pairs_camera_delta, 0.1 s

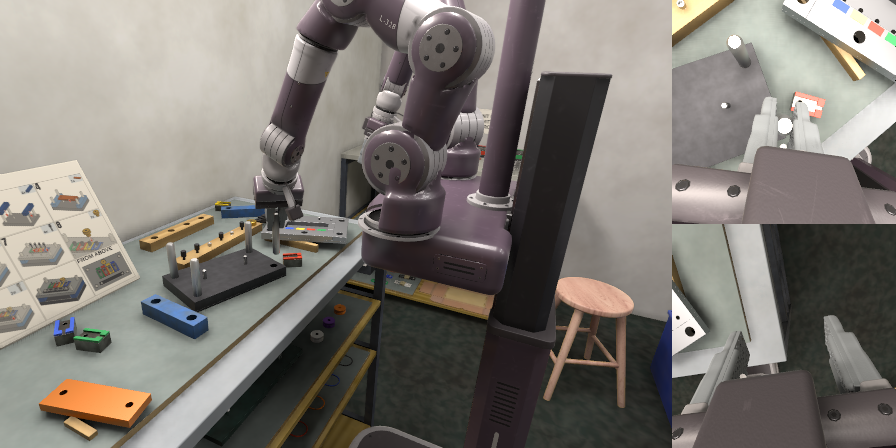R 98 -202 1249, -30 84 46, 43 -31 85, 70. L -134 -7 902, -17 61 78, 96 -7 27, 15. Base. Camera 462, 3 -93 -36

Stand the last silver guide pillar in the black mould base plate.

R: position x=+0 y=+0 z=+1 rotation rx=+0.1 ry=+0.0 rz=+0.0 | L: position x=+7 y=+12 z=-16 rotation rx=-0.2 ry=+1.3 rz=+0.4 grip=-7 | base forward=+0 left=+0 turn_left=+0.0
